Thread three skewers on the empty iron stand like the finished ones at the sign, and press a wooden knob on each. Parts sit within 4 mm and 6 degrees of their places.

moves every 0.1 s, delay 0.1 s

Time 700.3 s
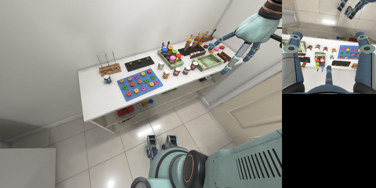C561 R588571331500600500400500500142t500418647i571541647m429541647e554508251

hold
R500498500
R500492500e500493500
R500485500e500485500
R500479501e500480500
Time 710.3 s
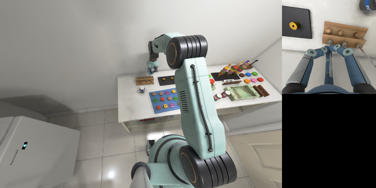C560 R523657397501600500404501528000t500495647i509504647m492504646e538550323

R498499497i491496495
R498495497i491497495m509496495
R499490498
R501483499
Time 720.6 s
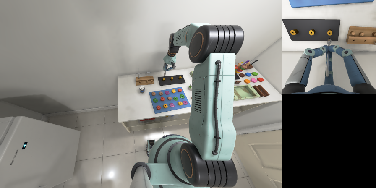C560 R557646396500600500407500537000t500491647i506504647m492504647e554541319

R551500501
R551501500
R547500501
R541500501t500507496i493496496
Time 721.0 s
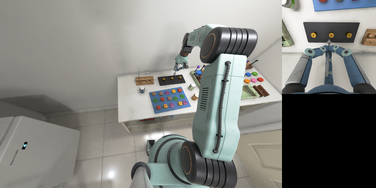C560 R578646396500600500407500537000t500491647i506504647m492504647e564543319

R534500501
R526500500
R516499500
R508500500
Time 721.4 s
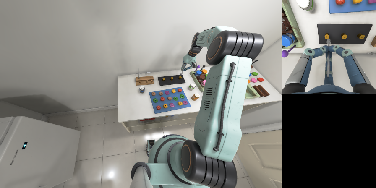C560 R592646396500600500407500537000t500492646i506504647m492504647e572546320

R503500500
R501500500
Rm509495495
hold
hold
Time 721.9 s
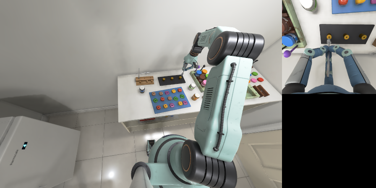C560 R593646396500600500407500537000t500492646i506504647m492504647e573546320

R500501501
R500503501
R500504501
R500504501
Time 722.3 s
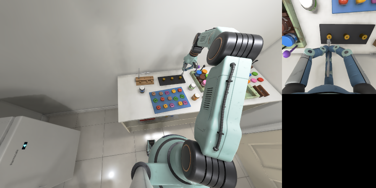C560 R593647396500600500407500537000t500492646i506504647m492504647e573546320

R500504501m510496494
R500504500
R500504500
R500504500
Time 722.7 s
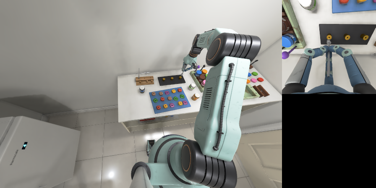C560 R593648397500600500407500537000t500492646i506504647m492504647e573548321

R500504500
R500504500
R500503500
R500503500
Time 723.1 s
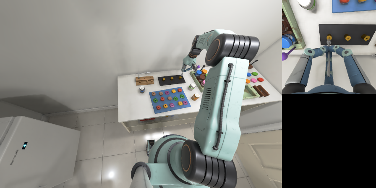C560 R593650397500600500407500537000t500492646i506504647m492504646e573548321

R500505499
R500500500
hold
Ri493494495m509495495
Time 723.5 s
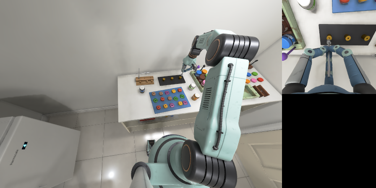C560 R593650397500600500407500537000t500492646i507504647m493504646e573549321

hold
hold
hold
R500497500
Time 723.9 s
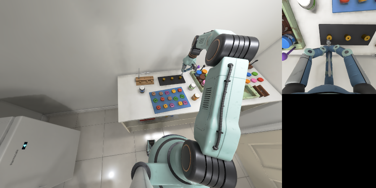C560 R593650397500600500407500537000t500492646i507504647m493504646e573549321

R500493500
R500490500
R500489500
R500492500
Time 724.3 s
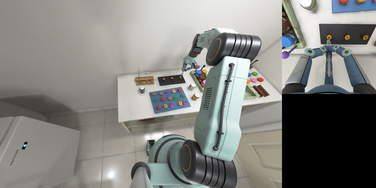C560 R593647397500600500407500537000t500492646i507504647m493504646e573547320

R500495500
hold
hold
hold
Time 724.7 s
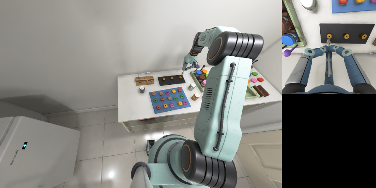C560 R593645397500600500407500537000t500492646i507504647m493504646e573546320

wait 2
R500501500
R500503499
R499504499i492495495m508495495
R499505499
R499505499
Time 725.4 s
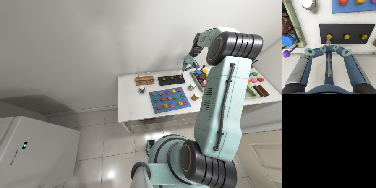C560 R593646396500600500407500537000t500492646i507504647m493504646e573547320

R500505499
R500504500
R500504500
R500504500
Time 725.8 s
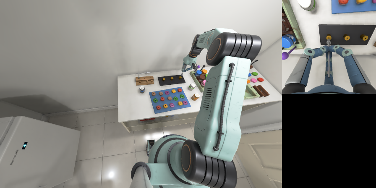C560 R593649396500600500407500537000t500492646i507504647m492504646e573547320

R500504500
R500504500
R500503500
R500504500
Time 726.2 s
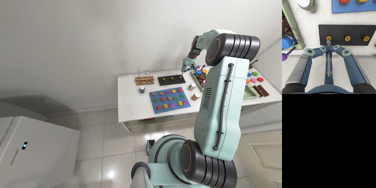C560 R593650396500600500407500537000t500492646i507504647m492504646e573548321

R501505500
R501506500
R501505499
R500505499
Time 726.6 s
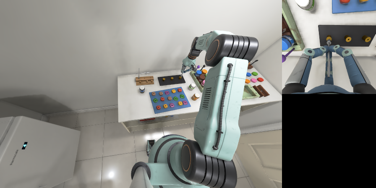C560 R593652396500600500407500537000t500492646i507504647m492504646e573549321

R500505499
R500506499
R501506500
R501504500
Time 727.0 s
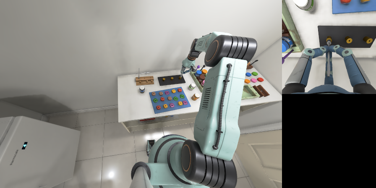C560 R593655396500600500407500537000t500492646i507504647m492504646e573550322

hold
hold
Rt500504498i494496497m507497497
Rt500501499i498499499m502499499
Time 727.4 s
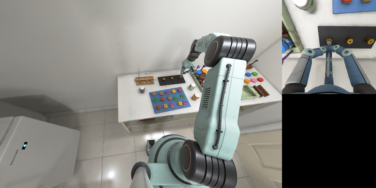C560 R594656396500600500407500537000t500492646i507504647m492504646e574551322

Rt500499500i501501500m499501500
Rt500497500i503502500m497501500
Rt500495500i504502500m496502500
Rt500490500i509505500m492505500
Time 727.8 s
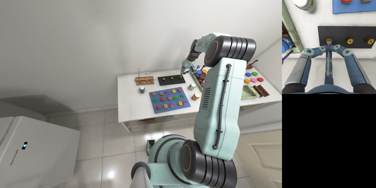C560 R594656396500600500407500537005t500489646i509505647m490505647e574551322

Rt500493500m494504500
hold
Ri502501500
hold
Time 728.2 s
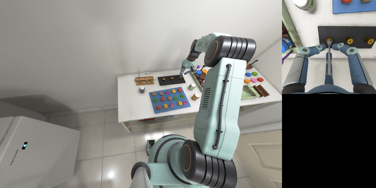C560 R594656396500600500407500537021t500482646i516510647m484509647e574550322

hold
hold
R500499500
R500491500
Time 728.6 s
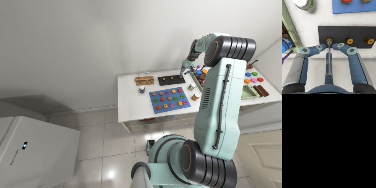C560 R594656396500600500407500537021t500482646i516510647m484509647e574551322

R500481500
R500471499
R499463499
R495455500
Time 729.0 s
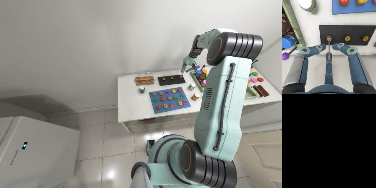C560 R594646396500600500407500537021t500482646i516510647m484509647e573547320

R488453500
R474461500
R461473499
R451488500
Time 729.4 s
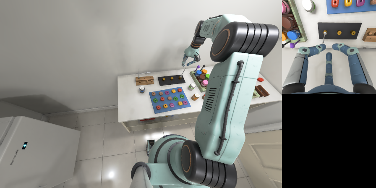C560 R585629396500600501407500537021t500482646i516510647m484509647e569538315

R448499500
R447504500
R447505500
R447506500
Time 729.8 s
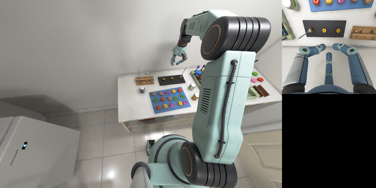C560 R563628395501600500407500537021t500482646i516510647m484509647e559534314

R447506499
R447506499
R447506500
R448506500
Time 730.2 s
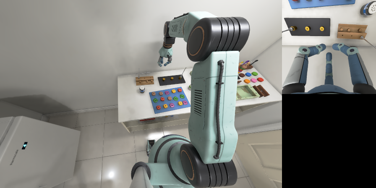C560 R540630395501600500407500537021t500482646i516510647m484509647e548535314

R448505500
R448505500
R448506499
R451505499
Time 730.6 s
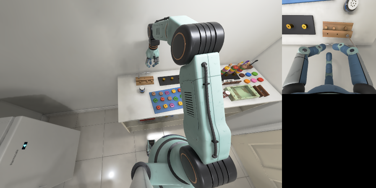C560 R517633395501600500407501537021t500482646i516510647m484509647e538538316

R456504500
R465504500
R473503500
R483502500
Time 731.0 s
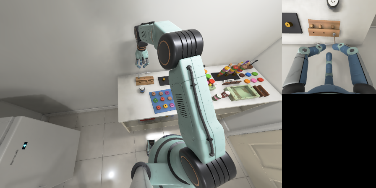C560 R500634395501600500407501538021t500482646i516510647m484509647e529543317

R491501500
R497500500
R499500500
hold
hold
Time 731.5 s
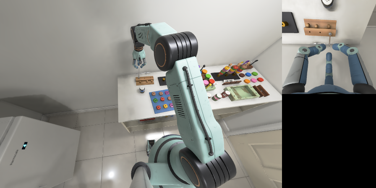C560 R496635395500600500407500537021t500482646i516510647m484509647e526545317

hold
R500506500
R499513501
R499521501
R499527500
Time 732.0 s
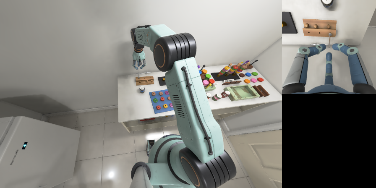C560 R496639395500600500407500537021t500482646i516510647m484509647e526547318

R499532498
R499534498
R499529499
R499522499
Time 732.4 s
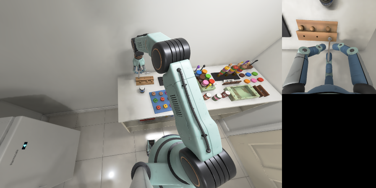C560 R496652395500600500407500537021t500482646i516510647m484509647e525552321

R499513499
R500507499
R500503500
R500501500
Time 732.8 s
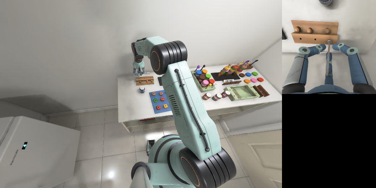C560 R496657394500600500407500537021t500482646i516510647m484509647e524555322

hold
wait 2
Rt500504501i495497500m504497500
hold
Rt500504500i495497500m504497500
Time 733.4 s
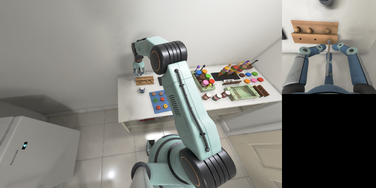C560 R495658394500600500407500537018t500483647i515509647m485508647e524555322

Rt500506500i495497500m505498500
Rt500506500i495497500m505498500
Rt500505500i495497500m505498500
Rt500506500i495497500m505497500
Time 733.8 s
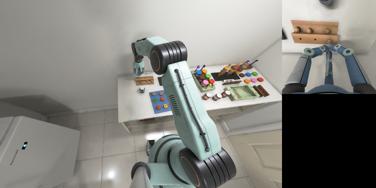C560 R495658394500600500407500537005t500490647i509505647m491506647e524555322

Rt500504499i498499499m505497499
Rt500503498i495497497m504497497
Rt500506496i490494494m508495494
R499500499i491494494
